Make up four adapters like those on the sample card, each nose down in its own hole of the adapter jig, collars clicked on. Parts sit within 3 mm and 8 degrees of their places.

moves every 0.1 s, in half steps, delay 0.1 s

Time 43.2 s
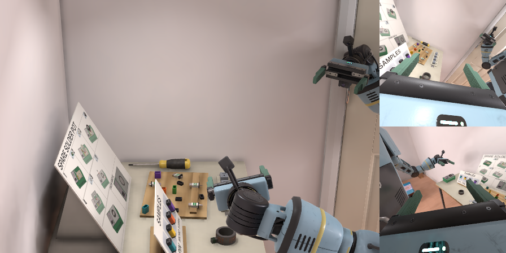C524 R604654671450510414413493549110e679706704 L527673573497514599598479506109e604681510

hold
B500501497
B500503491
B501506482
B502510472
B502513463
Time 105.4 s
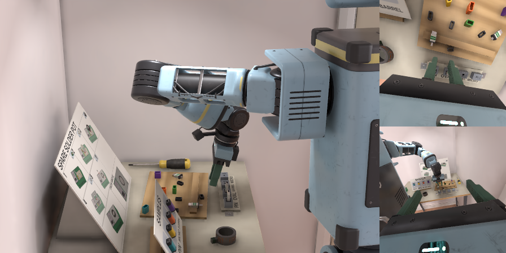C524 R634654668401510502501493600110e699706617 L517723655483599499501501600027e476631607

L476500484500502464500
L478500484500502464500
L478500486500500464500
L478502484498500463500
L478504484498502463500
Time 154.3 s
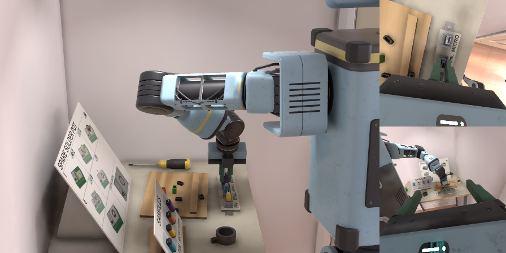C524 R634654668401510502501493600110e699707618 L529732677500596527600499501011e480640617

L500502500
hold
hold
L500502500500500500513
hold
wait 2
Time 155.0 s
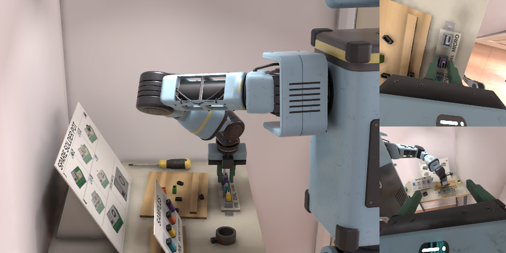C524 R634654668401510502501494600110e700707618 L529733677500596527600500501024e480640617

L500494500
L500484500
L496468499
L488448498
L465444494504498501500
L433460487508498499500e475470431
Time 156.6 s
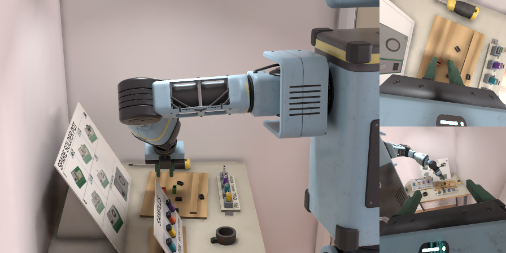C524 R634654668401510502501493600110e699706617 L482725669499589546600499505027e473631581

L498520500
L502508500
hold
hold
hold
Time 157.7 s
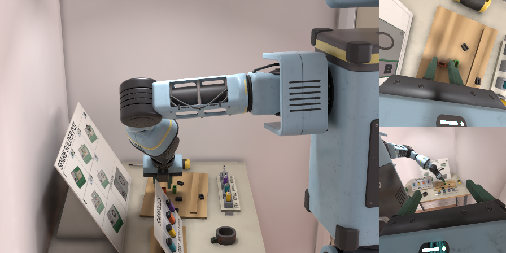C524 R634654668401510502501493600110e699706617 L481734669498588547600500505027e473634585

L500516500
L500508500
L500504500
hold
hold
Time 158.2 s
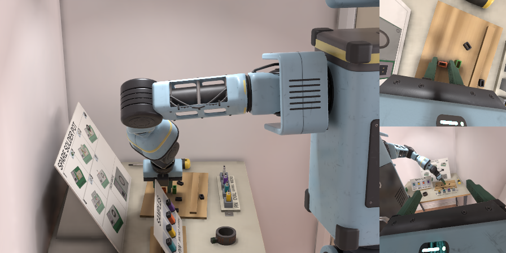C524 R634654668401510502501493600110e699706617 L481737669498588547600500505027e473635587

L500500500500500500483
hold
hold
hold
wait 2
L500490500
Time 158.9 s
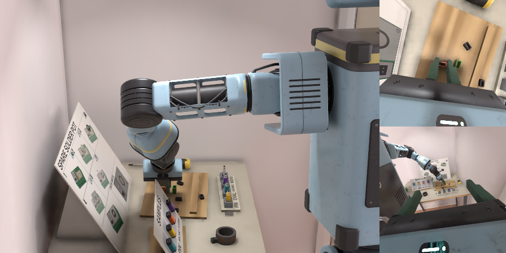C524 R634654668401510502501493600110e699706617 L481737669498588547600500505018e473635587

L502478500500498500500
L506460503500494500500
L513452506500488500500
L524460512500476500500
L534472516500468500500
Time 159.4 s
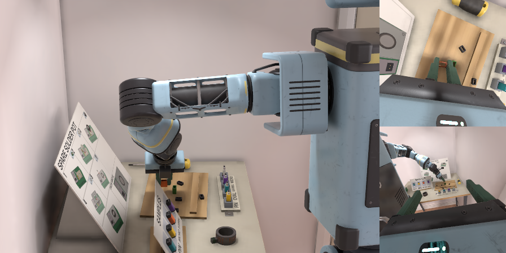C524 R634654668401510502501493600110e699706617 L483729669496588547600500510018e473633584

L537484519500466500500
L535492518500464502500e502504545
L535496518500464500500
L537494519500464500500
L538498517500464500500
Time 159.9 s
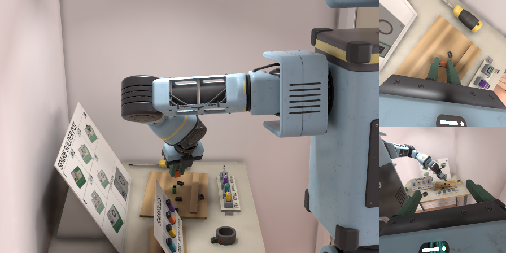C524 R634654668401510502501493600110e699706617 L493724674479588543590500544018e474635595

L537496519500464500500
L538496517500464500500
L538496517500464500500
L538496517500464500500
L537496519500464500500
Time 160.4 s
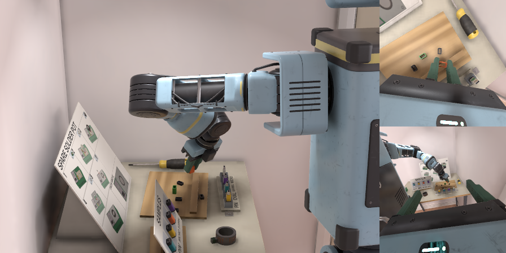C524 R634654668401510502501493600110e699706617 L504723679466588533569500572018e478639611

L535498518498464500500
L535496518498466500500e530510562
L538496517500466500500e531508558
L538496517500464500500
L537496519500464500500
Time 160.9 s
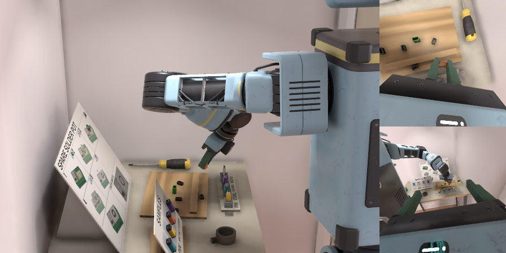C524 R634654668401510502501494600110e699707617 L513722683458588521545500590018e484642624

L536496516500464500500
L536496516500466500500
L536498516500466500500
L532502514500470500500
L526504513500476500500
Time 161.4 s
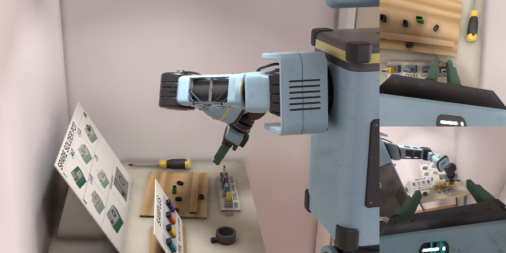C524 R634654668401510502501493600110e699706617 L524721689453588504509500600018e496647639

L517508509500484500500
L508510503500492500500
L504508501
hold
L500500500500500500500
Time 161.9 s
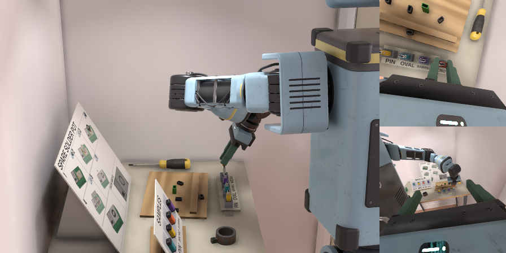C524 R634654668401510502501493600110e699706617 L527723690453588499498500600018e499649641

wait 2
L500502502500498500500
L500506502502498500500
L500508500502498500500
L500510500
L500512500
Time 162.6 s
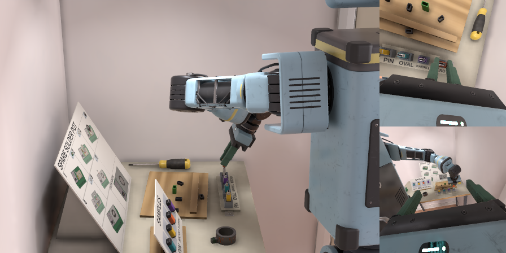C524 R634654668401510502501493600110e699706617 L527724690453588499497499600018e499649641

L500512500
L500512500
L500512500
L500516500
L500518500
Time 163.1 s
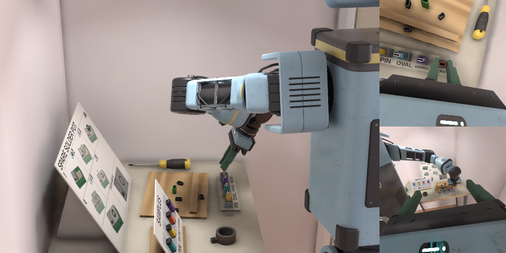C524 R634654668401510502501493600110e699706617 L527728690453588499497499600018e500651641

L500516500
L500514500
L500510500
L500506500
L500504500
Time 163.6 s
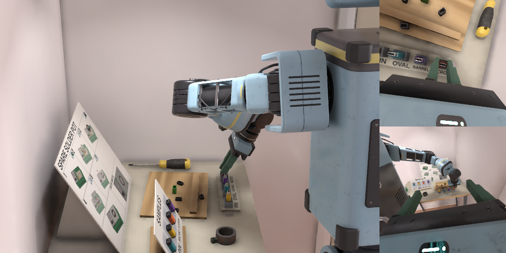C524 R634654668401510502501493600110e699706617 L527732690453588499497499600018e501653641

hold
hold
L500500500500500500513
hold
hold
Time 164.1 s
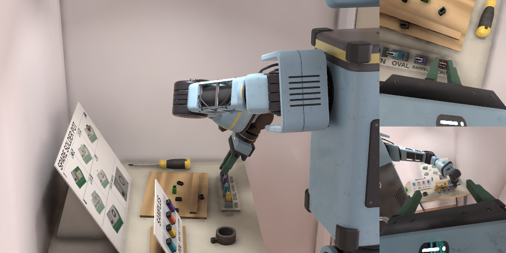C524 R634654668401510502501493600110e699706617 L527732690453588499497499600031e501653641

L500500500
L500498500
L500492500
L500480500
L497462495
L492450488500500498500e475468490
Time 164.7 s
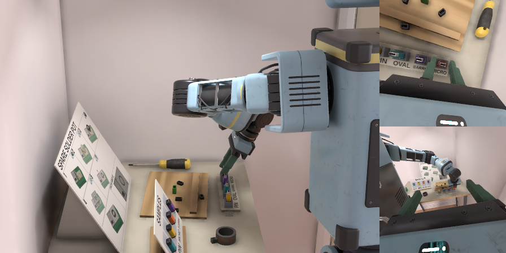C524 R634654668401510502501493600110e699706617 L527730690453588499497499600031e501652641

L475452469499502496500
L458464446499502494497
L449480432500502490500
L443494427498502489500
L443500427498502489500
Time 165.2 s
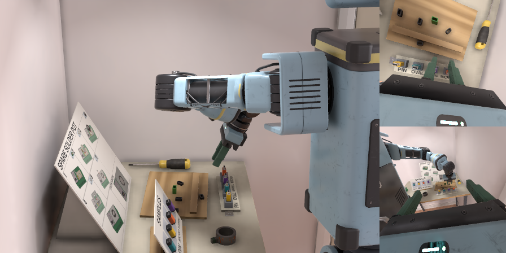C524 R634654668401510502501493600110e699707617 L519719679458591500498499600028e488645630

L445502428500502490500
L443500427499502492500
L444500426497504491497
L443500427500504490497
L443502427500502490500
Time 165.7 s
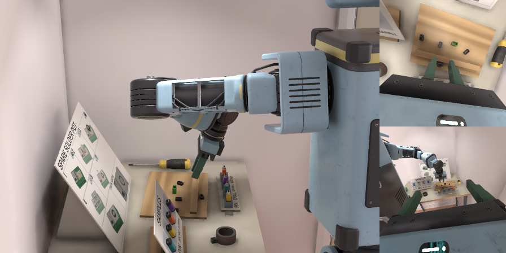C524 R634654668401510502501493600110e699707617 L502719657467594500502500600025e474637598

L447512430500502490500
L454526439499502492500
L470544462
L487552484498500498500
L496542497
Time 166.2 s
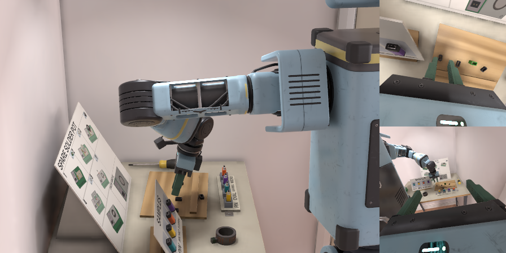C524 R634654667401510502501493600110e699707617 L491725643474596501503500600025e473634584

L500526500
L502512500
hold
hold
hold
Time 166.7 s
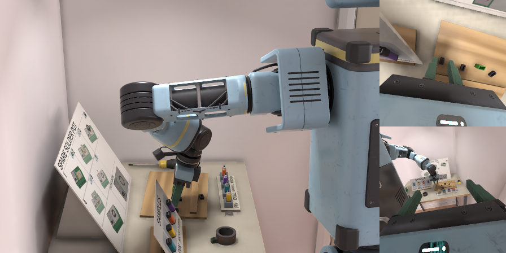C524 R634654668401510502501493600110e699707618 L490732642474597500503501600025e473636586

hold
L500506498
L500514498502500500500
L500520500
L500522500
L500520500
L500516500
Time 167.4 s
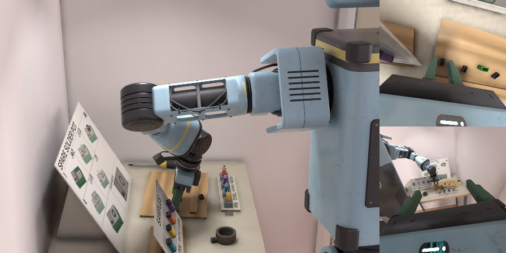C524 R634654668401510502501493600110e699707618 L490736642474597501503500600025e473637587

hold
L500502500
L500500500500500500474
hold
hold
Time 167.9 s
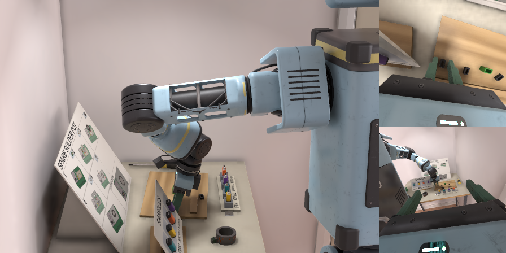C524 R634654668401510502501493600110e699707618 L491738642474597501503500600018e473638588

hold
hold
hold
L500492500
L502480500500502500500
L506466501500508500500
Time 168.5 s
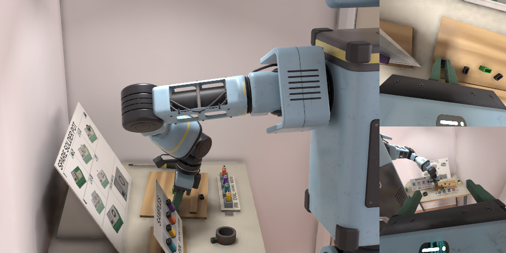C524 R634654668401510502501493600110e699707618 L491737642474597501503500600011e473638588

L514458502500514500500
L523464506500524500500
L527476507500530500500
L529486509500534500500
L531492509500536500500
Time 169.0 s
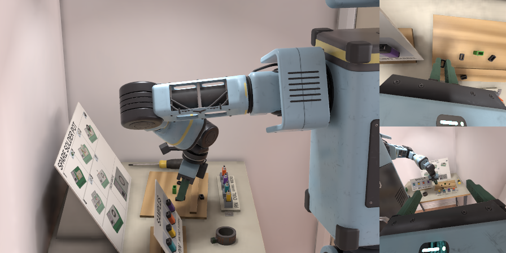C524 R634654668401510502501493600110e699707618 L497728643475597507527500596011e473635584

L533496508500536500500
L533496508500534500500
L531496509500534500500e500498510
L531496507500534500500
L531494507500534500500
